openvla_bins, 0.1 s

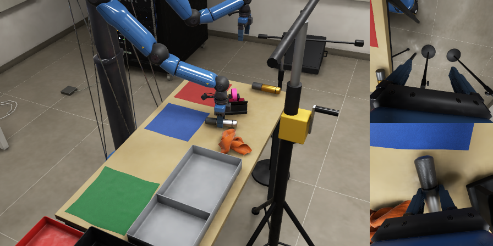R 179 -3 1886, 5 80 60, 26 -59 76, 38. L 353 -526 2276, 6 80 60, 46 -56 69, 94. Base. Camera 1165, -6 -80 -60

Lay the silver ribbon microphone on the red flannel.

126 124 124 128 128 128 86 123 131 126 128 132 131 244 128 128 128
